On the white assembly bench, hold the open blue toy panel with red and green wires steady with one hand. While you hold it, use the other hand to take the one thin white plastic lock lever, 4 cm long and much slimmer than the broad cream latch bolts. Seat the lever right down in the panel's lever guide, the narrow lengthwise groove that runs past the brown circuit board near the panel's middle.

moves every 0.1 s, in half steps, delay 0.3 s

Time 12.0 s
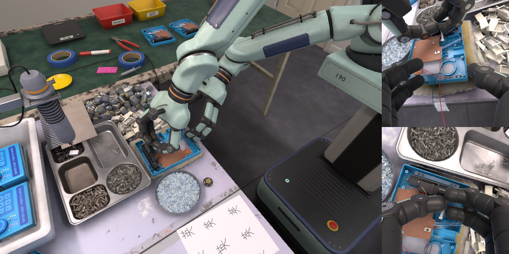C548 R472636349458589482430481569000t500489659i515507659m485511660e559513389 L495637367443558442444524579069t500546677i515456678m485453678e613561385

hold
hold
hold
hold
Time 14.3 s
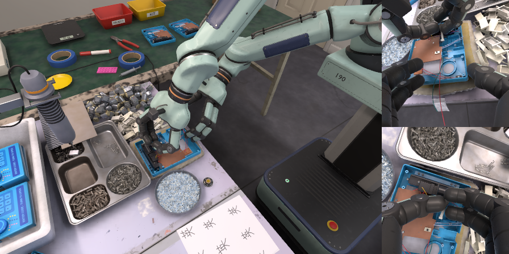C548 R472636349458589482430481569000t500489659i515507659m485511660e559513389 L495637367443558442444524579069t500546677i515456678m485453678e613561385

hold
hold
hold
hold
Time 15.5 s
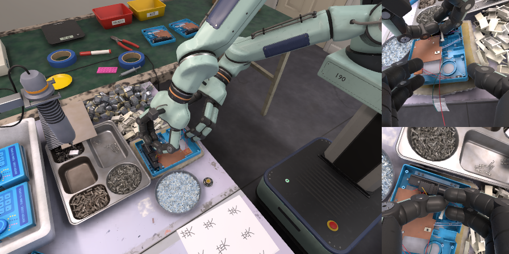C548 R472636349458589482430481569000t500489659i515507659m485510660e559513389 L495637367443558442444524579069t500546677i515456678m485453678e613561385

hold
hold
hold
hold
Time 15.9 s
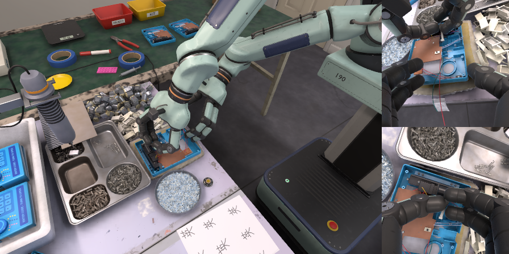C548 R472636349458589482430481569000t500489659i515507659m485510660e559513389 L495637367443558442444524579069t500546677i515456678m485453678e613561385

hold
hold
hold
hold
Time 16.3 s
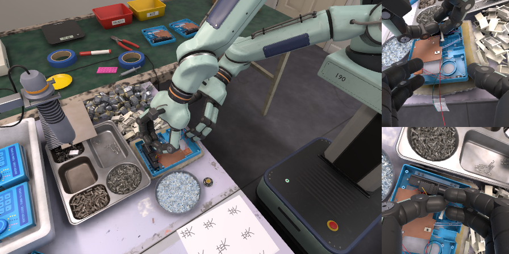C548 R472636349458589482430481569000t500489659i515507659m485511660e559513389 L495637367443558442444524579069t500546677i515456678m485453678e613561385

hold
R500502500500502500500
R502508502502504502500
R504512502506508504500
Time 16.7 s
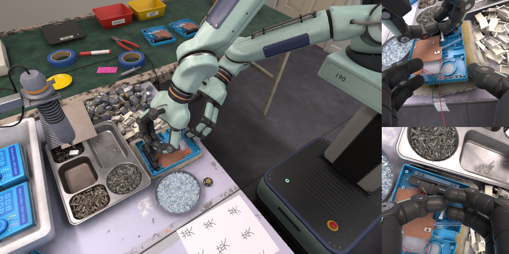C548 R472636349458589482430481569000t500489659i515507659m485511660e559513389 L495637367443558442444524579069t500546677i515456678m485453678e613561385

R506512502508508506500
R506510502508506506500
R506508504508504504500
R506506504508502504500
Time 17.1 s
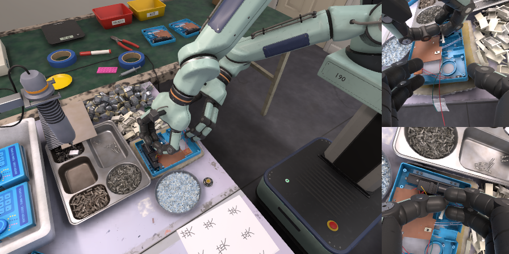C548 R473638349456588486433478571000t500489659i515507659m485511660e562514383 L495637367443558442444524579069t500546677i515456678m485453678e613561385

R506502502506502502500
R508502504506502500500
R508502506504502500500
hold
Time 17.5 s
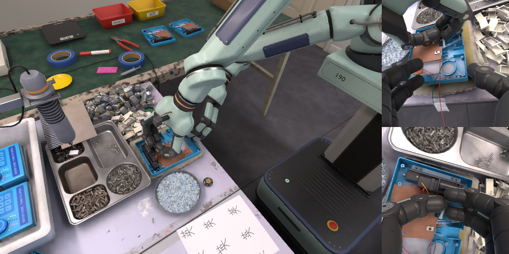C548 R474640350453588492436472571000t500489659i515507659m485510660e565515377 L495637367443558442444524579069t500546677i515456678m485453678e613561385

hold
R502500500
hold
hold
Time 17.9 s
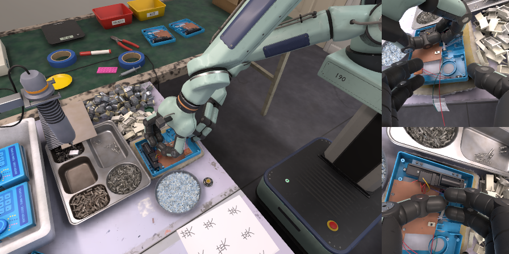C548 R475640351453588494437471572000t500489659i515507659m485510660e566515375 L495637367443558442444524579069t500546677i515456678m485453678e613561385

hold
hold
hold
hold
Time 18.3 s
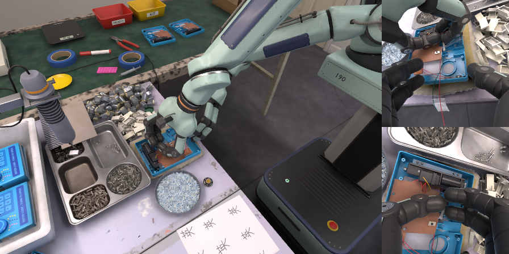C548 R475640351453588494437471572000t500489659i515507659m485510660e566515375 L495637367443558442444524579069t500546677i515456678m485453678e613561385

hold
hold
hold
hold
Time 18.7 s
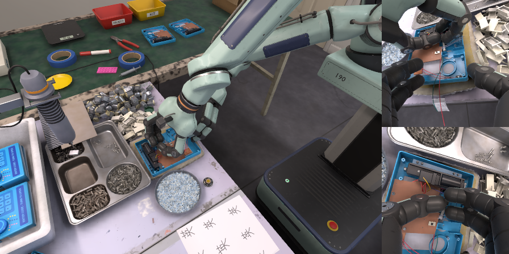C548 R475640351453588494437471572000t500489659i515507659m485510660e566515375 L495637367443558442444524579069t500546677i515456678m485453678e613561385

hold
hold
hold
hold
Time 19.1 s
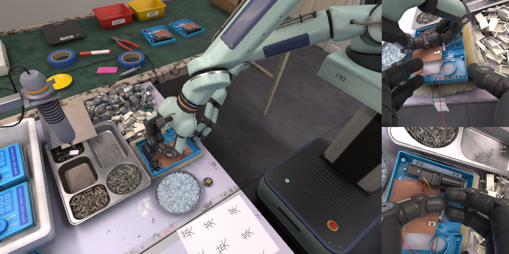C548 R475640351453588494437471572000t500489659i515507659m485511660e566515375 L495637367443558442444524579069t500546677i515456678m485453678e613561385

hold
hold
R502498502502500498500
R504498504
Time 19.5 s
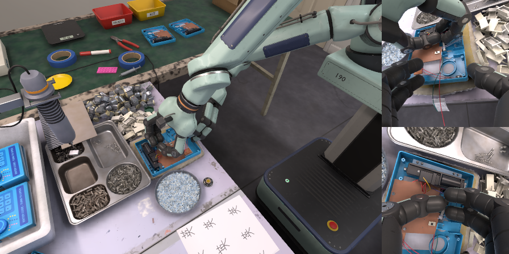C548 R475640351453588494437471572000t500489659i515507659m485510660e566515375 L495637367443558442444524579069t500546677i515456678m485453678e613561385

R504498504500500498500
R504500504500500498500
hold
R502500500
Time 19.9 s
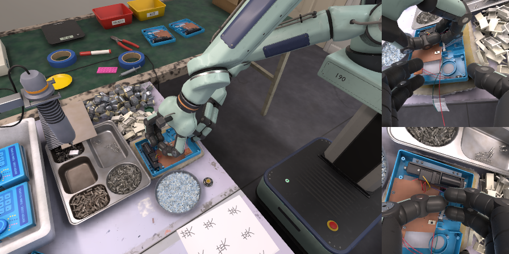C548 R476640351454588495436471571000t500489659i515507659m485510660e566514375 L495637367443558442444524579069t500546677i515456678m485453678e613561385

hold
hold
hold
hold
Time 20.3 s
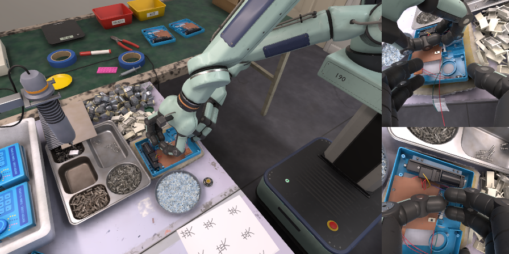C548 R476640352454589495436471571000t500489659i515507659m485511660e566514376 L495637367443558442444524579069t500546677i515456678m485453678e613561385

hold
hold
hold
hold
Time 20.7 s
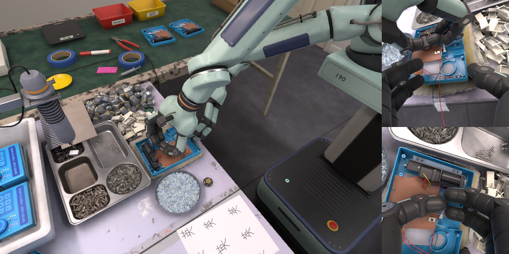C548 R476640352454589495436471571000t500489659i515507659m485510660e566514376 L495637367443558442444524579069t500546677i515456678m485453678e613561385

hold
hold
hold
hold
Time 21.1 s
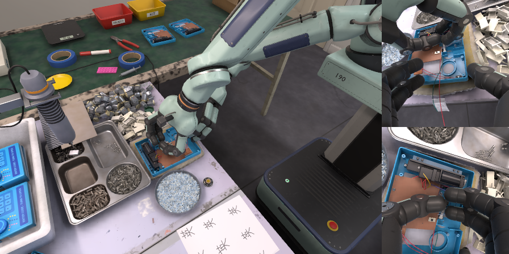C548 R476640352454589495436471571000t500489659i515507659m485510660e566514376 L495637367443558442444524579069t500546677i515456678m485453678e613561385

hold
hold
hold
hold
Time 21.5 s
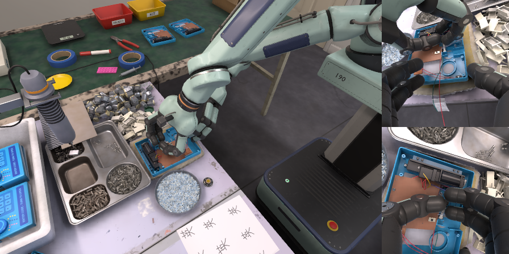C548 R476640352454589495436471571000t500489659i515507659m485510660e566514376 L495637367443558442444524579069t500546677i515456678m485453678e613561385

R500500500502500498500
R502500498502500496500
R502502498t500500499i500502500m500499499
Rt500496500i500506501m500503500
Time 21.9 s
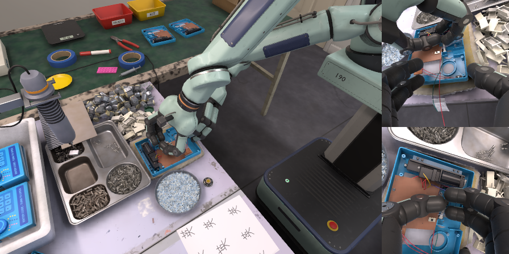C548 R476640352454589495436471571000t500489659i515507659m485510660e566514376 L495637367443558442444524579069t500546677i515456678m485453678e613561385

Rt500493500i500509501m500506500
Rm500506500
Rt500496500
Rt500498500
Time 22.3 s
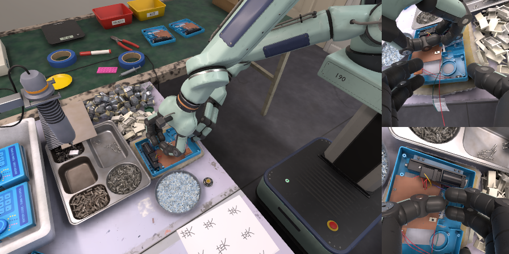C548 R476640352456590495435472571001t500487658i515511659m485512660e566515376 L495637367443558442444524579069t500546677i515456678m485453678e613561385

hold
hold
hold
R500498500
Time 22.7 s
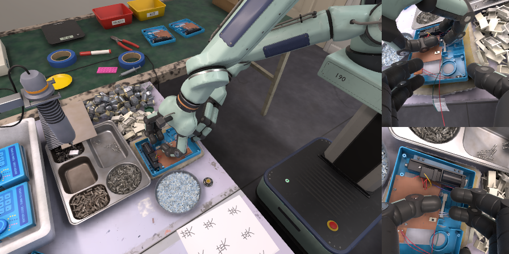C548 R476640352456590495435472571011t500482658i515516660m485516660e566514376 L495637367443558442444524579069t500546677i515456678m485453678e613561385

R500494500t500499501
R498490500
R496482498
R494476496e502488508
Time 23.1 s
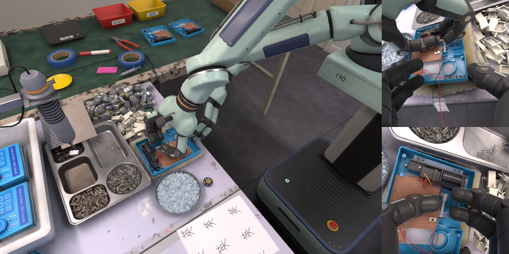C548 R476640352456590495435472571012t500482658i515516660m485517660e566514376 L495637367443558442444524579069t500546677i515456678m485453678e613561385

R494468494t500501499e502486508
R494468494e504484508
R496478496e502490504
R498492498502500500500e500498502
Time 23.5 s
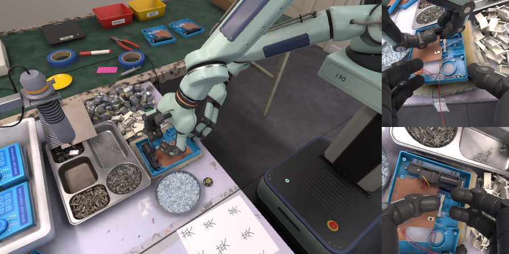C548 R475635351456590495436472571012t500481659i515516660m485517660e567512377 L495637367443558442444524579069t500546677i515456678m485453678e613561385

hold
hold
hold
hold
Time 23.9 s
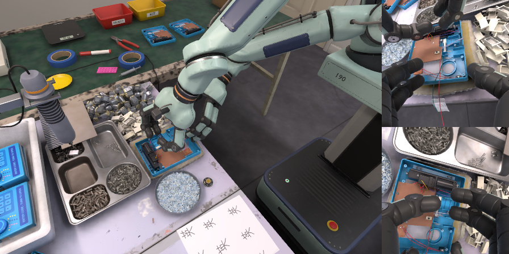C548 R475632350456590496435471571012t500482658i515516660m485517660e567510378 L495637367443558442444524579069t500546677i515456678m485453678e613561385

hold
hold
hold
hold
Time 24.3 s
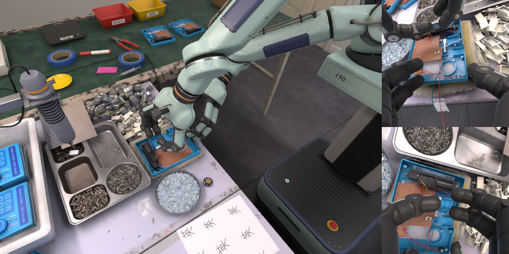C548 R475632351456590496436471571012t500482658i515516660m485517660e567510378 L495637367443558442444524579069t500546677i515456678m485453678e613561385

hold
hold
hold
hold
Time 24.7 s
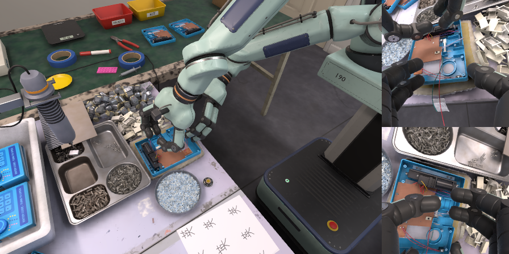C548 R475632351456590496436471571012t500482658i515516660m485517660e567510378 L495637367443558442444524579069t500546677i515456678m485453678e613561385

hold
hold
hold
hold
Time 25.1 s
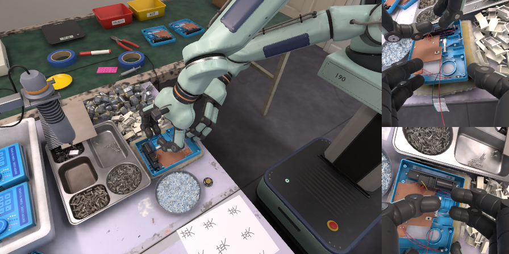C548 R475632351456590496436471571012t500482658i515516660m485517660e567510378 L495637367443558442444524579069t500546677i515456678m485453678e613561385

hold
hold
hold
hold
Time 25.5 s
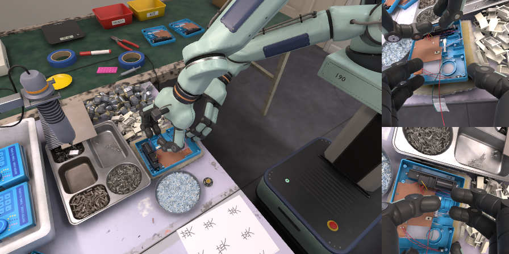C548 R475632351456590496436471571012t500482658i515516660m485517660e567510378 L495637367443558442444524579069t500546677i515456678m485453678e613561385

hold
hold
hold
hold
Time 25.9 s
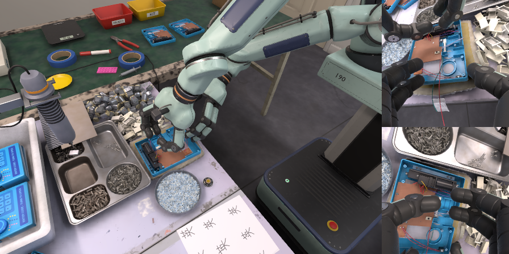C548 R475632351456590496436471571012t500482658i515516660m485517660e567510378 L495637367443558442444524579069t500546677i515456678m485453678e613561385

hold
hold
hold
hold
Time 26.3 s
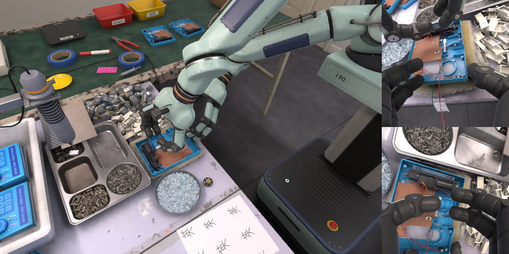C548 R475632351456590496436471571012t500482658i515516660m485517660e567510378 L495637367443558442444524579069t500546677i515456678m485453678e613561385

hold
hold
hold
hold
hold
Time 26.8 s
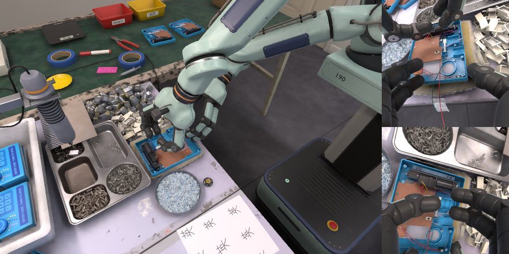C548 R475632351456590496436471571012t500482658i515516660m485517660e567510378 L495637367443558442444524579069t500546677i515456678m485453678e613561385

hold
hold
hold
hold
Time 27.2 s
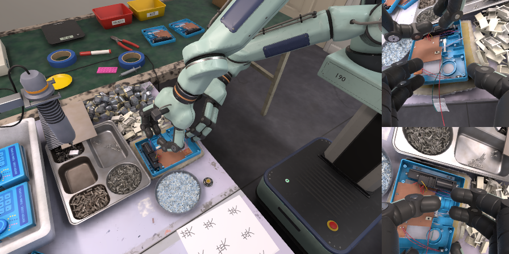C548 R475632351456590496436471571012t500482658i515516660m485517660e567510378 L495637367443558442444524579069t500546677i515456678m485453678e613561385

hold
hold
hold
hold
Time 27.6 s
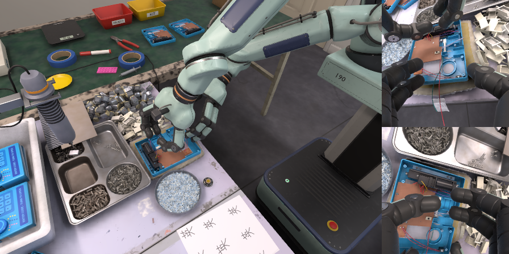C548 R475632351456590496436471571012t500482658i515516660m485517660e567510378 L495637367443558442444524579069t500546677i515456678m485453678e613561385

hold
hold
hold
hold
hold
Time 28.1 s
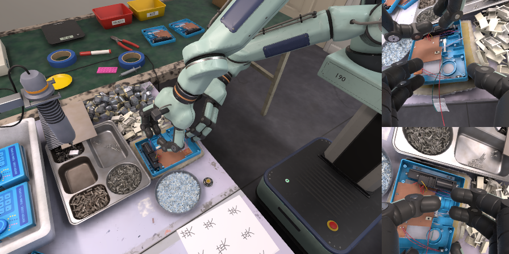C548 R475632351456590496436471571012t500482658i515516660m485517660e567510378 L495637367443558442444524579069t500546677i515456678m485453678e613561385

hold
hold
hold
hold
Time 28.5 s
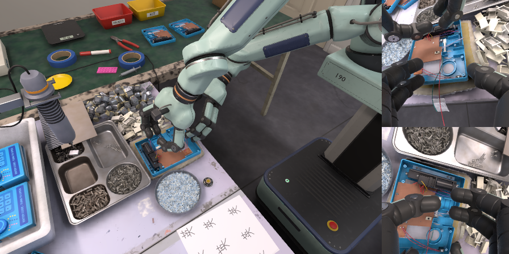C548 R475632351456590496436471571012t500482658i515516660m485517660e567510378 L495637367443558442444524579069t500546677i515456678m485453678e613561385

hold
hold
hold
Le496492494
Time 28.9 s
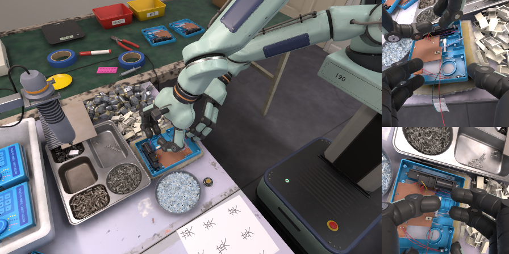C548 R475632351456590496436471571012t500482658i515516660m485517660e567510378 L495637367443558442444524579069t500546677i515456678m485453678e613561385

Le494488486
Le489488482
Le487486476
Le487486474
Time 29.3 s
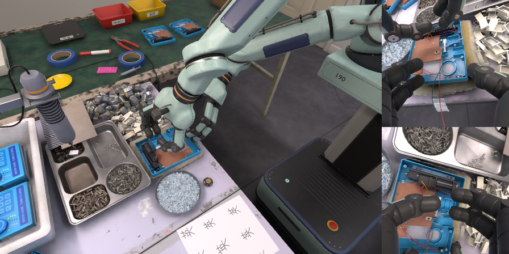C548 R475632351456590496436471571012t500482658i515516660m485517660e567510378 L495637367443558442444524579069t500546677i515456678m485453678e612560384

Le485486472
Le485486472
Le485486472
Le485486472
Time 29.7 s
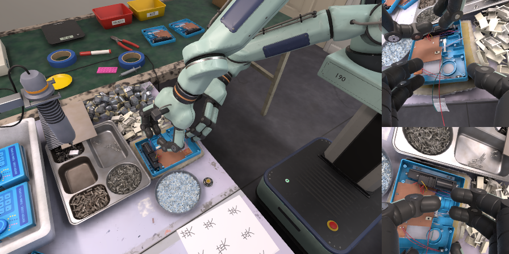C548 R475632351456590496436471571012t500482658i515516660m485517660e567510378 L495637367443558442444524579069t500546677i515456678m485453678e612560384

Le485484472
Le485484470
Le485484470
Le485484470
Le485484470
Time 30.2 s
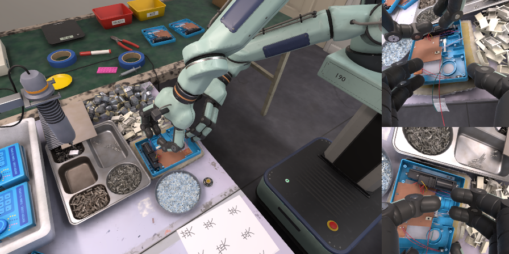C548 R475632351456590496436471571012t500482658i515516660m485517660e567510378 L495637367443558442444524579069t500546677i515456678m485453678e612560384

Le485484470
Le485484470
Le485484470
Le485484470
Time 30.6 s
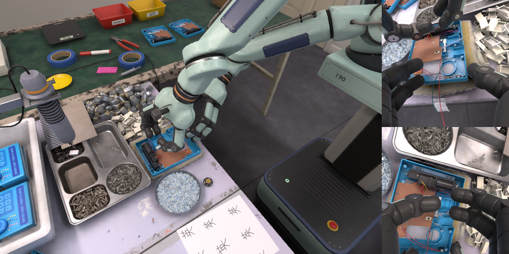C548 R475632351456590496436471571012t500482658i515516660m485517660e567510378 L495637367443558442444524579069t500546677i515456678m485453678e612560384

Le485484470
Le485484470
Le485484470
Le485484470
